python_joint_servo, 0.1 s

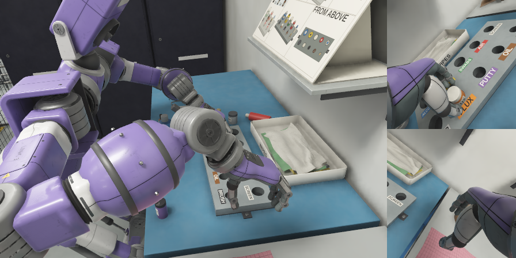R joints 121 93 -80 120 -102 66 -152, 460 -379 178, 0 0 -100, 100 4 0, 63, tips 15 8 124, 21 86 125, 4 85 125, -12 86 122. L joints 85 37 -68 130 33 -88 59, 450 33 52, 2 0 -100, -94 35 -2, 50, tips 15 -14 124, 24 -79 126, 6 -80 125, -10 -40 66. Torso joints 359. Base. Camera 326 -762 597, 6 85 -52, 99 -12 -8
right.servo_j([2.118, 1.618, -1.393, 2.101, -1.773, 1.146, -2.650])
right.gripper.move(0.063)
right.move_thumb(0.015, 0.008, 0.124)
right.move_index(0.021, 0.086, 0.125)
right.move_middle(0.004, 0.085, 0.125)
right.move_ring(-0.012, 0.086, 0.122)
left.servo_j([1.491, 0.648, -1.187, 2.274, 0.583, -1.534, 1.031])
left.gripper.move(0.050)
left.move_thumb(0.015, -0.014, 0.124)
left.move_index(0.024, -0.079, 0.126)
left.move_middle(0.006, -0.080, 0.125)
left.move_ring(-0.010, -0.040, 0.066)
torso.move(0.359)
base.move(0.000, 0.000, 0.000)

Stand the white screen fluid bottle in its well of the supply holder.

right.move_middle(0.004, 0.086, 0.125)
left.servo_j([1.514, 0.640, -1.167, 2.283, 0.616, -1.563, 1.030])
left.gripper.move(0.052)
left.move_thumb(0.015, -0.013, 0.124)
left.move_index(0.024, -0.080, 0.126)
